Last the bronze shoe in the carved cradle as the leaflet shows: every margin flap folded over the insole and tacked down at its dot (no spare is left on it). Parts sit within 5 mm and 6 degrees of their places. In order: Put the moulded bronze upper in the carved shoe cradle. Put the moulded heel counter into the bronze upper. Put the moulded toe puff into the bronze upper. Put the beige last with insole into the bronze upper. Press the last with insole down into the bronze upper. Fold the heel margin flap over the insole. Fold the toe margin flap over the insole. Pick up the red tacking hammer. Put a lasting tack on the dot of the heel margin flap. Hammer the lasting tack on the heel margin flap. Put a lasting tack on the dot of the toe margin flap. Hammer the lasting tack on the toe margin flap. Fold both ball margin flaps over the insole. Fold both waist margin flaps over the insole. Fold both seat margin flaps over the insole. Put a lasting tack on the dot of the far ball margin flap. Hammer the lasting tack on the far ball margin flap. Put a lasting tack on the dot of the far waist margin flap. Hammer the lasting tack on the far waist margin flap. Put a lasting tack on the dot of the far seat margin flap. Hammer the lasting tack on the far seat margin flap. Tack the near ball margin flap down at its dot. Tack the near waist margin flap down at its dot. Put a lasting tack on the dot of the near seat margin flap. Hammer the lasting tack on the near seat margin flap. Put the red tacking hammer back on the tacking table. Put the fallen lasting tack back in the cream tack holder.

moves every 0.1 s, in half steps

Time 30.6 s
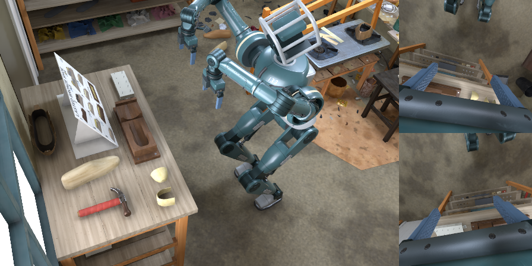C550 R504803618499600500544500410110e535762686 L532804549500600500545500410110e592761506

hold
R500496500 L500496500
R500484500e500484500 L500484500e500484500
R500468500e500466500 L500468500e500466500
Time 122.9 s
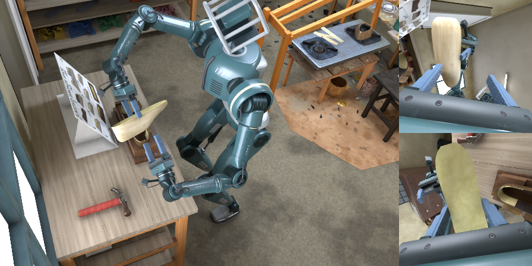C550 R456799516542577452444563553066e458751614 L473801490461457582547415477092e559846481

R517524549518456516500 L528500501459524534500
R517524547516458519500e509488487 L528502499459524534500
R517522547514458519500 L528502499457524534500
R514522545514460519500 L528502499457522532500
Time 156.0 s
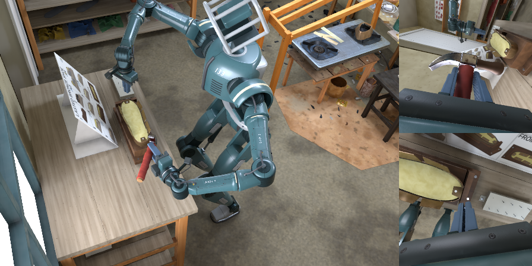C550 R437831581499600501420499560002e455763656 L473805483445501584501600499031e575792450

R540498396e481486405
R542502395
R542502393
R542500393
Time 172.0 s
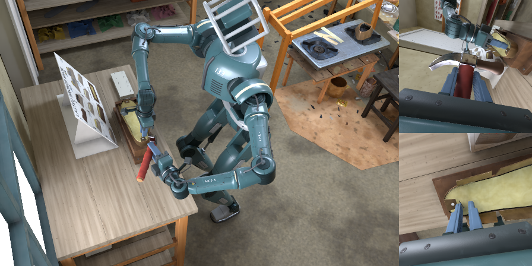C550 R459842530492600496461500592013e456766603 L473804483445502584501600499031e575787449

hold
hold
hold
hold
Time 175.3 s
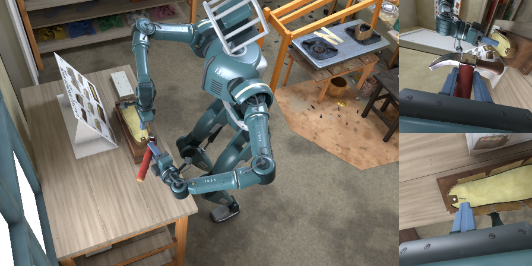C550 R459833530491600496461500592000e456762605 L473804483445502584501600499031e575787449

hold
hold
hold
hold
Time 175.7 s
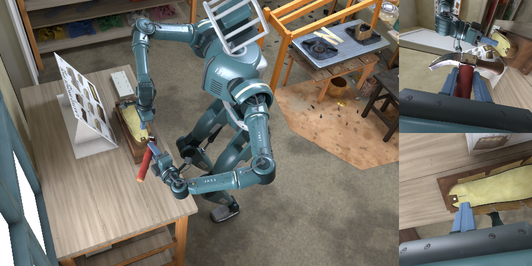C550 R459833530492600496461500592000e457761605 L473804483445502584501600499031e575787449

hold
hold
hold
hold
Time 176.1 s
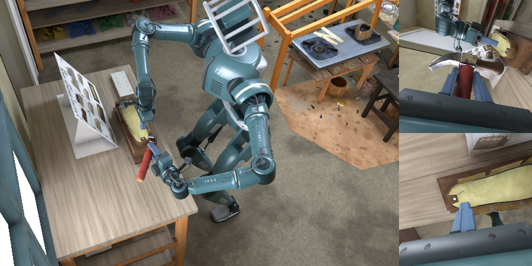C550 R459833530492600496461500592000e457761605 L473804483445502584501600499031e575787449

hold
hold
hold
hold
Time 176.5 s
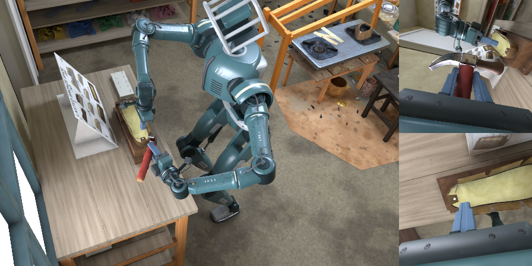C550 R459833530492600496461500592000e457761605 L473804483445502584501600499031e575787449

hold
hold
hold
hold
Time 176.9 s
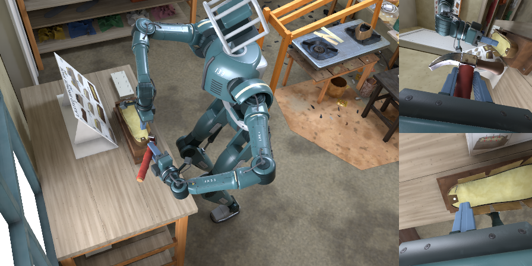C550 R459833530492600496461500592000e457761605 L473804483445502584501600499031e575787449

R496502496502510496512
R491502493501522492500
R487506487501534488500
R482506484502544484500
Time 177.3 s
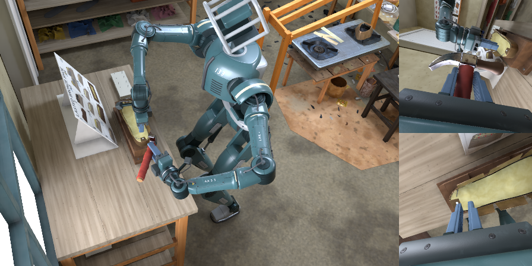C550 R457834528499600498480501598012e457763603 L473804483445502584501600499031e575787449

R480508480502550482500
R480508480502550484500
R484514483503542486500
R489520487501530490500
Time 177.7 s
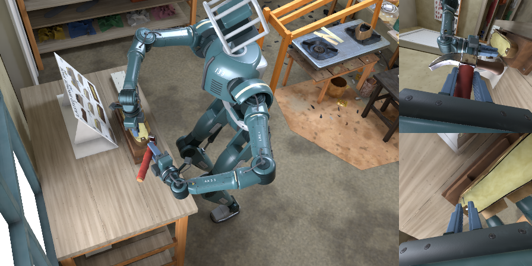C550 R453836524511599498514500599012e457769599 L473804483445502584501600499031e575787449

R493520495500516496500
R498516498
R500510500500500500500
hold
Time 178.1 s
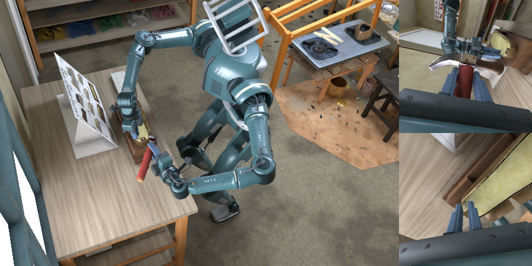C550 R452839523512599498519500598012e457771598 L473804483445502584501600499031e575787449

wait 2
R500502500
R500506500
R500510500500502500500
R500508500
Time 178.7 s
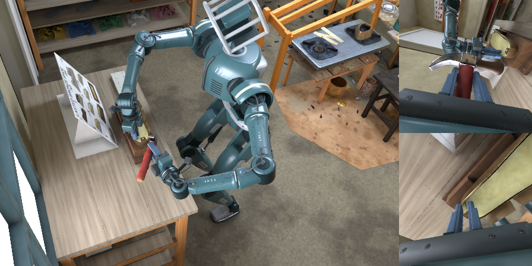C550 R452841523512599498519500598012e457772597 L473804483445502584501600499031e575787449

R500504502
hold
R500500500
hold
hold
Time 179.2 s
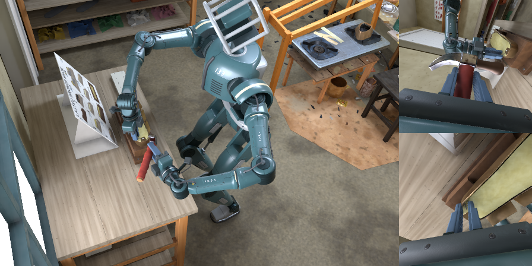C550 R452841523512599498519500598012e457772597 L473804483445502584501600499031e575787449

R502500500
R502502500
hold
R500502500
R500502500
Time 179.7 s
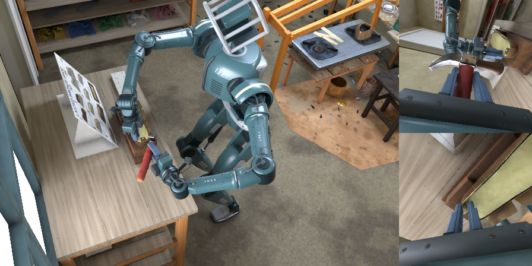C550 R453842523512599498519500598012e457773597 L473804483445502584501600499031e575787449

R500504502
hold
R500502500500500500497
hold
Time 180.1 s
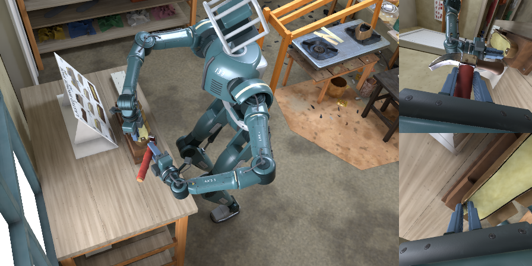C550 R453842523512599498519500598008e457773597 L473804483445502584501600499031e575787449

R500502500500500500497
R500502502500500500497
hold
R500502500500500500497
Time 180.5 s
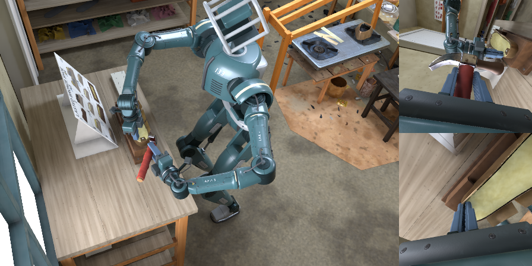C550 R453842524512599498519500598003e457773598 L473804483445502584501600499031e575787449

hold
hold
R500502500500500498505
hold
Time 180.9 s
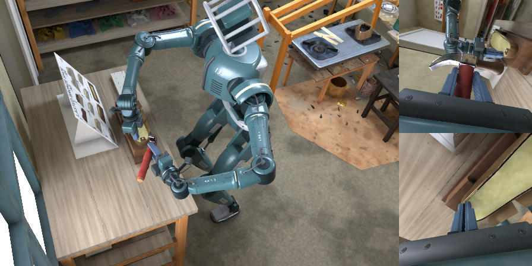C550 R453842523512599498519500598002e457773597 L473804483445502584501600499031e575787449

R500502500500500500500
hold
hold
hold
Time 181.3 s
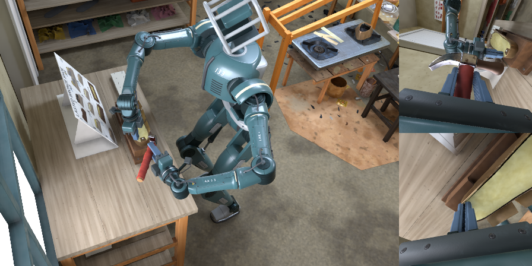C550 R453842523512599498519500598003e457773597 L473804483445502584501600499031e575787449

R500498500
R502496500
R502490500
R504484502500500500490
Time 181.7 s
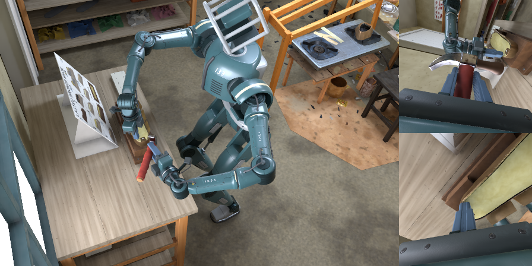C550 R453841523512599498519500598000e457772597 L473804483445502584501600499031e575787449

R502482500
R500490500
hold
hold
R500500500500500500512
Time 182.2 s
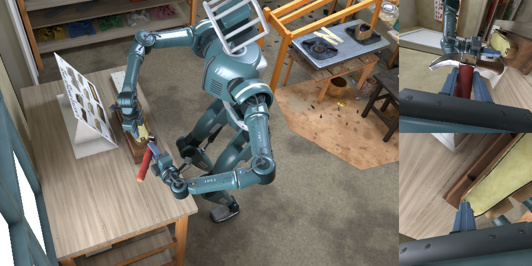C550 R453839523512599498519500598000e457771598 L473804483445502584501600499031e575787449

hold
hold
hold
hold
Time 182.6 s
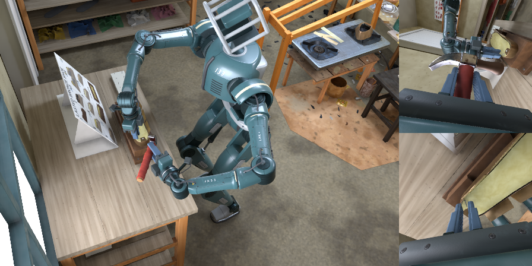C550 R453839523512599498519500598012e457771598 L473804483445502584501600499031e575787449

R500504500
R500508500
R498512500
R498512500
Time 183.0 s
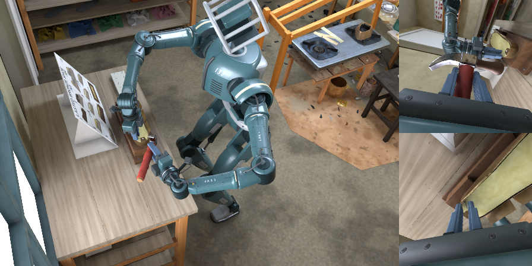C550 R453841523512599498519500598012e457772598 L473804483445502584501600499031e575787449

R498508500
R498506500
hold
hold
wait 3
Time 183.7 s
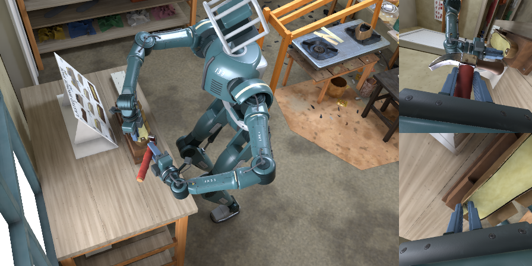C550 R452842523512599498519500598012e457773597 L473804483445502584501600499031e575787449

R502502502
R502504502
R500504500
R500504500
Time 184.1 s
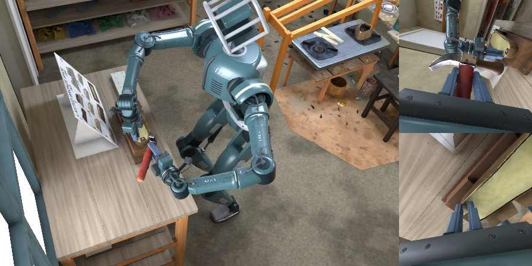C550 R453842523512599498519500598012e457773597 L473804483445502584501600499031e575787449

hold
hold
R500504500500500500497
hold
R500504500500500500497
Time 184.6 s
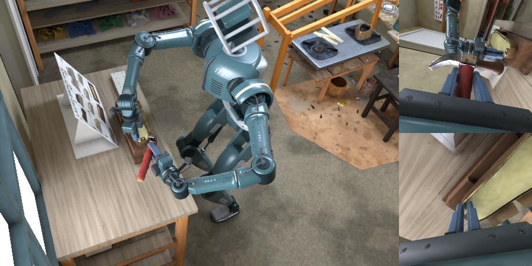C550 R453842523512599497519500598008e457773597 L473804482445502584501600499031e575787449

R500504502500500500497
hold
R500504502502500500497
hold
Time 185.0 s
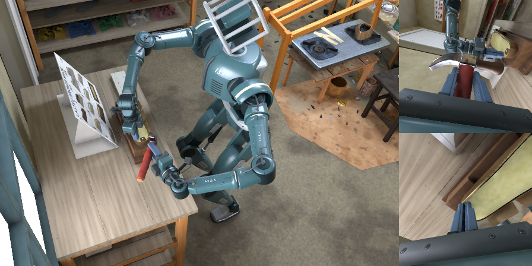C550 R453842523512599497519500598003e457773597 L473804483445502584501600499031e575787449

hold
R500504502500500500505
hold
hold
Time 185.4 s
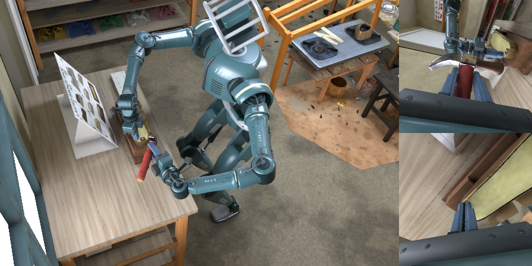C550 R453842523511599497519500598003e457773598 L473804483445502584501600499031e575787449

R502504502
R504504504
R505504508
R505504512
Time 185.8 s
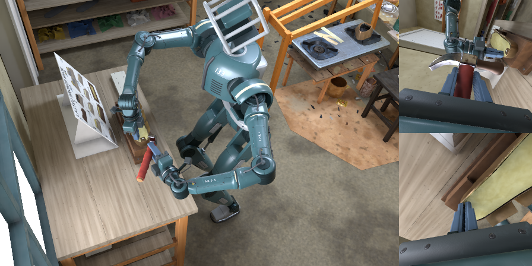C550 R453842524511599497519501598003e457772598 L473804483445502584501600499031e575787449

R505504514
R505504514
R503502514
R503502512502500498510
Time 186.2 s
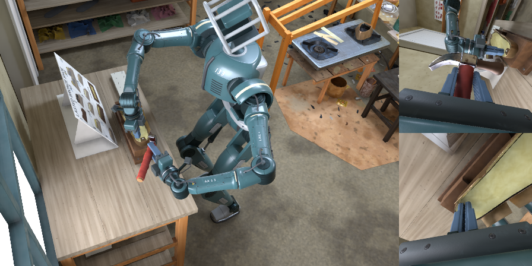C550 R454842526511599497519500598003e456772601 L473804483445502584501600499031e575787449

hold
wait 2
R500500502
hold
R500502500
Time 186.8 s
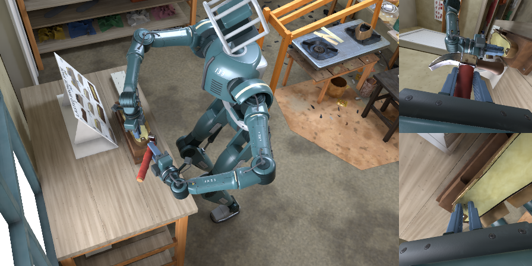C550 R454842527512599498519500598013e455772601 L473804483445502584501600499031e575787449

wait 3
R500504500
hold
R500502500500500500496
hold
R502502500498500500497
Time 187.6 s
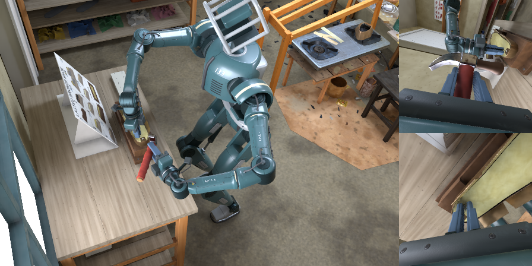C550 R454842527512599498519499598004e455772601 L473804483445502584501600499031e575787449

hold
R502502498500500500497
hold
hold
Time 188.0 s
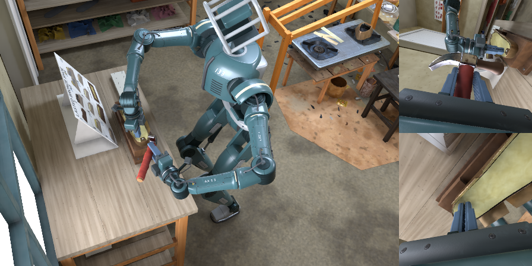C550 R454842527512599498519500598002e455772601 L473804483445502584501600499031e575787449

R500504500
hold
R500502500498500500505
hold
R500502500500500500500
hold
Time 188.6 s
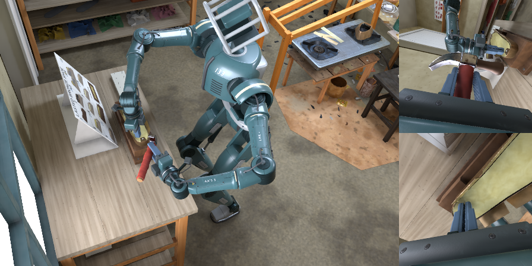C550 R454842527512599497520500598003e455772601 L473804483445502584501600499031e575787449

hold
hold
hold
R500502500500500500508
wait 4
R500500500
R500498500
